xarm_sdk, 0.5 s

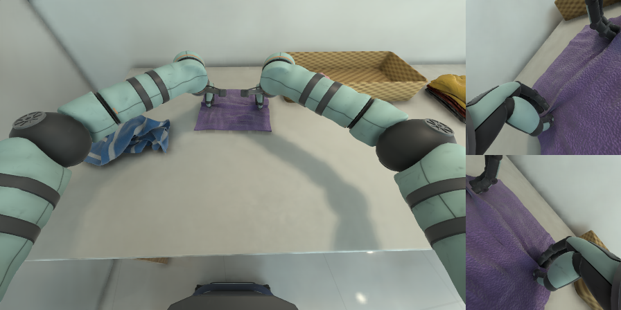R 748 -94 12, 3 0 -100, 100 1 3, 10, tips 14 32 101, 18 53 103, 3 57 103. L 757 81 12, 4 0 -100, -100 9 -4, 10, tips 14 -32 101, 18 -52 103, 3 -57 103. Base. Head 0 34. Camera 257 0 399, 58 0 -81, 0 -100 0
right.set_servo_cartesian([748.3, -93.9, 12.2, 178.3, 0.0, 90.4])
right.set_gripper_position(107)
right.move_thumb(13.9, 32.2, 101.0)
right.move_index(17.9, 53.2, 103.2)
right.move_middle(3.2, 56.5, 103.2)
left.set_servo_cartesian([756.6, 81.0, 12.4, -177.9, 0.2, -95.2])
left.set_gripper_position(105)
left.move_thumb(14.2, -31.8, 100.9)
left.move_index(17.7, -52.0, 102.9)
left.move_middle(3.4, -56.8, 103.3)
base.move(0.0, 0.0, 0.0)
head.move(-0.1, 34.4)

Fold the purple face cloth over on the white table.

right.set_servo_cartesian([748.7, -93.8, 10.4, 178.3, 0.0, 90.3])
right.set_gripper_position(240)
right.move_thumb(12.4, 21.2, 104.6)
right.move_index(17.9, 57.9, 105.0)
right.move_middle(3.2, 58.8, 105.1)
left.set_servo_cartesian([757.0, 81.0, 10.2, -177.9, 0.2, -95.2])
left.set_gripper_position(234)
left.move_thumb(12.7, -21.5, 104.3)
left.move_index(17.7, -57.8, 105.6)
left.move_middle(3.4, -59.0, 105.1)
head.move(-0.1, 34.5)
